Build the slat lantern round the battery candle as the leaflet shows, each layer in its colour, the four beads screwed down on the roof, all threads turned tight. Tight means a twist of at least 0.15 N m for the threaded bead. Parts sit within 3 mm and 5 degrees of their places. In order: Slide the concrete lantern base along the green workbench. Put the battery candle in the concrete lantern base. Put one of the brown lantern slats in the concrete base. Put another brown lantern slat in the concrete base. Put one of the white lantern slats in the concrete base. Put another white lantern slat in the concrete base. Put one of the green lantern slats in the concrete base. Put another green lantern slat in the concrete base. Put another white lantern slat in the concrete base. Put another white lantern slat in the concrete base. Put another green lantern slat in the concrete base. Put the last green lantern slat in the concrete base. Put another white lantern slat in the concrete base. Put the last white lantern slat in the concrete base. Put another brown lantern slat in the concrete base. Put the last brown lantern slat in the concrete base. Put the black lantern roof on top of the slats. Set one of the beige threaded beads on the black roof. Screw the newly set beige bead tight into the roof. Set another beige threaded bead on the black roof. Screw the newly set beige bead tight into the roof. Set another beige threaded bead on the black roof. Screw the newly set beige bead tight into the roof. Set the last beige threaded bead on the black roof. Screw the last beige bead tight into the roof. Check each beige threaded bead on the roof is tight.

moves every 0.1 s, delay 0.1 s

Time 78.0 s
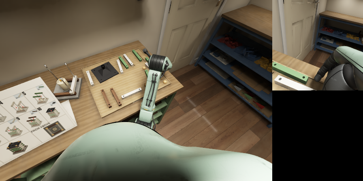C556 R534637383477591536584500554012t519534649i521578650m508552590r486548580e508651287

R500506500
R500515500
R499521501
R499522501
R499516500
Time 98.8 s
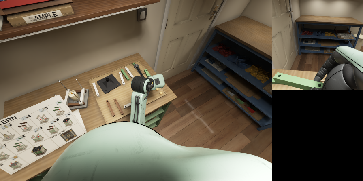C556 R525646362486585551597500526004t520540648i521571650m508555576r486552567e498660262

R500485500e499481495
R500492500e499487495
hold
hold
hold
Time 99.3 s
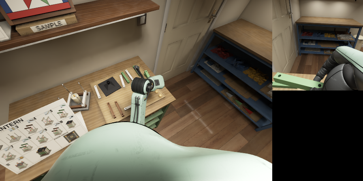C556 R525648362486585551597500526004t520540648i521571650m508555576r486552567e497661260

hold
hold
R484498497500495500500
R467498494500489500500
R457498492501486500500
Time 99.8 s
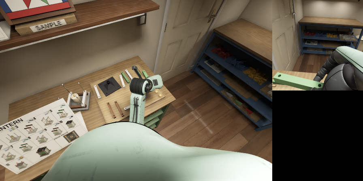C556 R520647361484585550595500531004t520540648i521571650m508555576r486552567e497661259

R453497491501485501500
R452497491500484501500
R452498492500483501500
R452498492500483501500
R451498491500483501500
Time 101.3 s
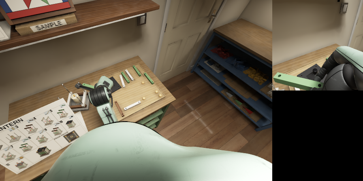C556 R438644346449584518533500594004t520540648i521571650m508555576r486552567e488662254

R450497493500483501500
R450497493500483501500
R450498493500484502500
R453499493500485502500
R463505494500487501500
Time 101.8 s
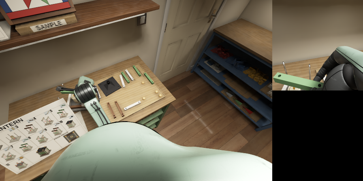C556 R407643340445583500499500600004t519540648i521571650m508555576r486552567e479659262

R476511496500491501500
R488509498
R497503500
hold
hold
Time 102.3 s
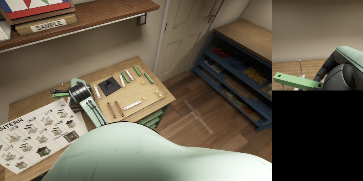C556 R401646339445583495491500600004t519540648i521571650m508555576r486552567e478659262

R500501501501501499500
R499502500501501498500
R499502499501501498500
R499502500501500498500
R499504500
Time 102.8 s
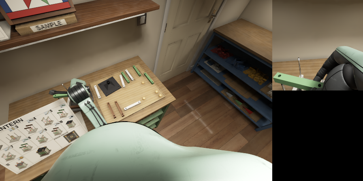C556 R400647339447585497492499600004t519540648i521571650m508555576r486552567e478659262

R500506500
R501508500499500501500
R501508500499500503500
R501505500
hold
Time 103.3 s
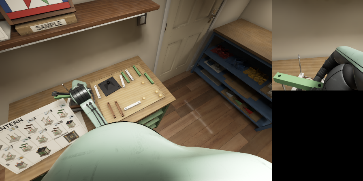C556 R401651339445584496492499600004t519540648i521571650m508555576r486552567e480660260

hold
hold
R500501500500501501500t503515496
R500502500
R500506500500500501500
R500510500
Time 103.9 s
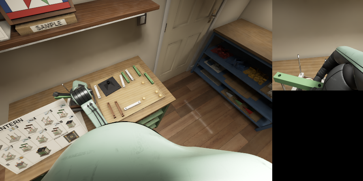C556 R401651339444583497493499600004t520540648i521571650m508555576r486552567e480660259

R500508500
hold
hold
R499494499501500497500
R499490499502499495500
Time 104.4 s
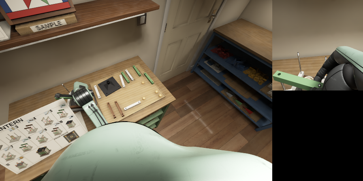C556 R400653339445584497493499600004t520540648i521571650m508555576r486552567e481660258

R500492500501499496500
R500498500
R500505500
R500509500
R501506500
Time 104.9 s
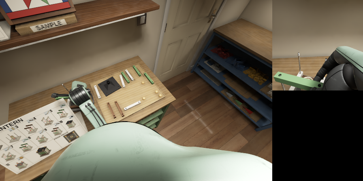C556 R400653339448586497492498600004t520540648i521571650m508555576r486552567e480660259

hold
R500500500
hold
R500502500
R500514500500500501500
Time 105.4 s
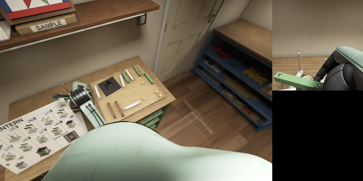C556 R401654339448586497492498600004t520540648i521571650m508555576r486552567e480660258

R500527500
R501534500500500502500
R501535500500500503500
R501535500500500503500
R500532500500500502500
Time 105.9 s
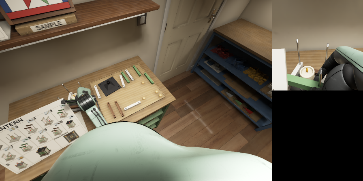C556 R401670339446584496491499600004t520540648i521571650m508555576r486552567e486662252

R500523500
R500514500
R500507500
hold
hold
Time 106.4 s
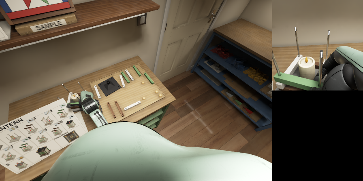C556 R401679339445583496491498600005t520539649i521572650m508555576r486552567e489662248

Rt502511497i502488496
Rt501504499i501496499
Rt500499500i500501500
hold
Rt500499500
Rt500499500i500501500
Rt500497500i499503500
Rt500496500i499504500
Rt500497500m500500502r500499502
Ri500502500m500498505r500497507
R501498500m500498509r500497508
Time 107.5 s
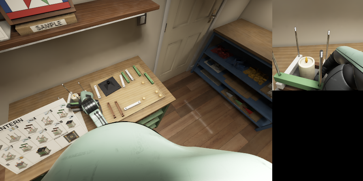C556 R401679339445583496491498600013t520534649i520577650m508554577r486551569e489662248

R503485500m500499505r500498508
R505470501m500500503r500500505
R506459501m499500503r500500503
R504452501r500500502
R503448501m500500503
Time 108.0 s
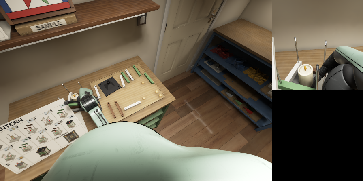C556 R403665339444583497492498600012t520534649i521578650m508552585r486549579e486662253

R504449503m500500503
R516464511499504499500
R529482521499509499500m500500502
R537497528500512499500
R540508531500513498500
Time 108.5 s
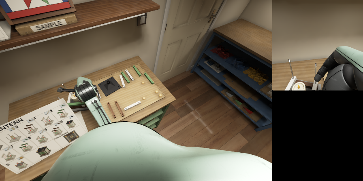C556 R410646344445583500499499600012t520534649i521578650m508552589r486548580e481660262

R541513531499513497500
R541513532500514498500
R540513532500514498500
R541513531499514498500
R541513531500514498500
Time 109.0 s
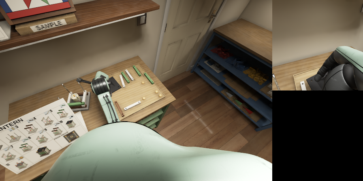C556 R433652363449585513524500597012t520534649i521578650m508552589r486548580e485660263

R541513532500514497500
R541513532500515497500
R540513532500515498500
R540513532499514498500
R541513532499514498500
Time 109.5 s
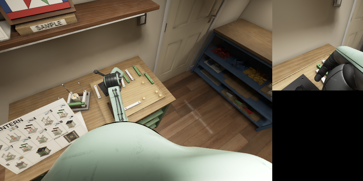C556 R458660382458587525551500586012t520534649i521578650m508552589r486548580e488658271

R541513532500514498500
R540513532500514498500
R540512532499514498500
R540512532499515498500
R540513532499515498500
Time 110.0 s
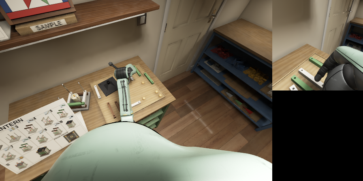C556 R479667399466589531569501572012t520534649i521578650m508552589r486548580e490655279

R540513532499514498500
R540513532499514498500
R538514531499513498500
R528520523500510498500
R517525513500507499500
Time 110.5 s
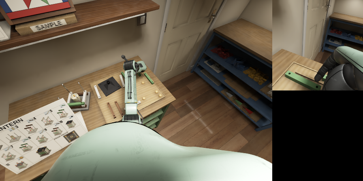C556 R502674417477590536585501552012t520534649i521578650m508552589r486548580e493647294

R507518505
R501505502
hold
hold
R499509500
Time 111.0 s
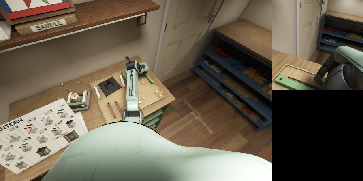C556 R506681421480591537588500547012t520534649i521578650m508552589r486548580e494646297

R498519500500500499500
R498522500
R499519500
R499512499
hold
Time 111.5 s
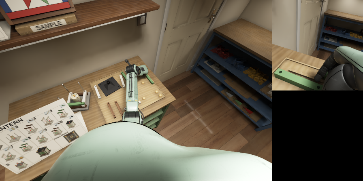C556 R506691421481591537588500547012t520534649i521578650m508552589r486548580e494646296

R500500500
hold
Rt500501500i500497500
Rt500505500i501494500
hold
Rt500504500i501494500
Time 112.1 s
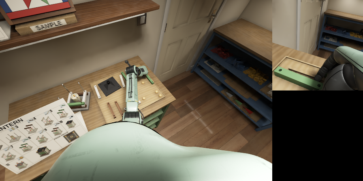C556 R506691421481591537588500547007t520537649i521574650m508552589r486548580e494646296

Rt500499500
Rt500505499i500494498m500500499r500500499
Rt501512497i501489496m500500496r500500496
Rt501518494i502485494
R500497500m500500496r500500496
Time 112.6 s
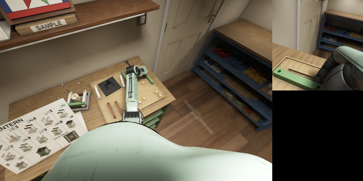C556 R506691421481591537588500547004t520538649i521570650m508552587r486548577e494646296

R498484499500499500500t502517495i503484495m500500496r500500497
R494471497500498500500m500500496r500500497
R484467492500495500500m500500496r500501497
R474469487500492500500
R466476483500489500500m500500496r500501497
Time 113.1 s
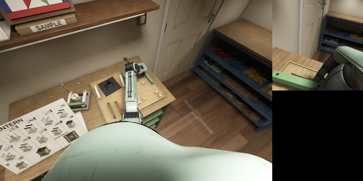C556 R501679418479591537586499551003t519540648i522571650m508552581r486549572e492648293

R460482481500487501500
R457485479500486501500m500501497r500501497
R457486479500486501500
R457486479500486501500
R457486479500486501500t503516495m500501499r500501499
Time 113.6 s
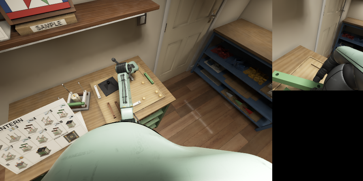C556 R478669407470590531571499571003t519540648i522571651m508553576r486551568e488652285

R457486480500486501500
R457486480500486501500
R457486479499486501500
R457486479499486501500
R457485480500486501500
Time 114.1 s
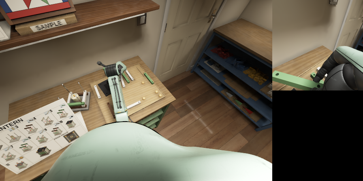C556 R454661395463590522550499587004t519540648i522571651m508554576r486551567e483653281

R457485480500486501500
R457486480499486501500
R457486480499486501500t504516495
R457485480500486501500
R457485480500486501500
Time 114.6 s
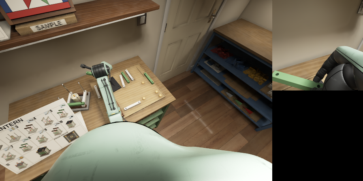C556 R432653384458590513528500596004t519540648i522571651m508554576r486551567e478653281

R457485480500486501500
R458485480500487501500
R458486480499487501500
R458487481499487501500
R467496484499489501500
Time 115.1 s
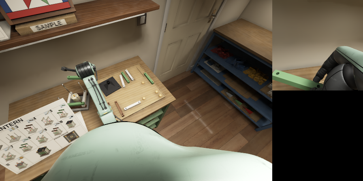C556 R406644371455589501501500600004t520540648i522571651m508554576r486551567e469649283

R478505489500492501500
R490506495
hold
hold
R499501500500501498500
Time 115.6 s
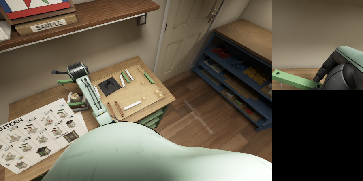C556 R398645367455589496491500600004t520540648i522571651m508554576r486551567e467649282

R498502500501501497500
R499502501501501497500
R500503500500501497500
R500504500
R500506500
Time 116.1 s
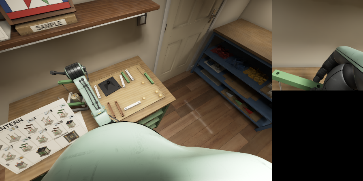C556 R397647367459591498493500600004t520540648i522571651m508554576r486551567e466649282

R501508500500500501500
R501508500500500503500
R501505500
R501502500
Rt505516495
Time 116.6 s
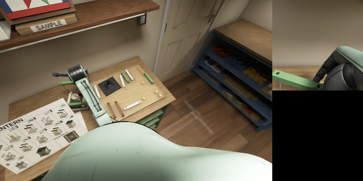C556 R397650367457590497493500600004t520540648i522571651m508554576r486551567e468650281

hold
hold
R500500500500500501500
R500502500500500502500
R500507500
